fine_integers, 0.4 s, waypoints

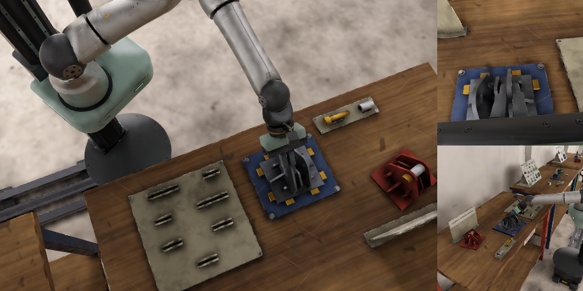R 672 172 96, 61 -32 -72, -47 -88 0, 6. Camera 693 -165 1045, -21 27 -94, 77 63 0
67187,17178,9574,26781,-6751,10738,598

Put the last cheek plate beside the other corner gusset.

67189,17200,8643,26753,-6728,10768,0
